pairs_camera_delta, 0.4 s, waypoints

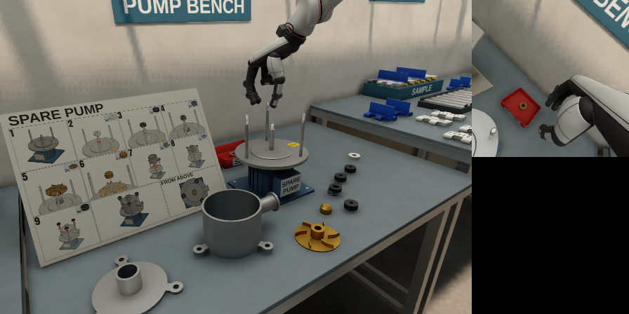R 88 -176 958, 1 92 40, -72 -27 64, 48, tips 22 33 176, 33 102 177, 9 103 177, -14 57 93, -30 55 84. Base. Camera 426, -1 -91 -41

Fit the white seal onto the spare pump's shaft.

position x=+137 y=+45 z=+12 rotation rx=+0.3 ry=+25.3 rz=+10.6 grip=+4 thumb thumb_x=-1 thumb_y=-4 thumb_z=+0 index index_x=+1 index_y=+1 index_z=+1 middle middle_x=+0 middle_y=+1 middle_z=+0 ring ring_x=+0 ring_y=+0 ring_z=+0 little little_x=+0 little_y=+0 little_z=+0 | base forward=+0 left=+0 turn_left=+0.0
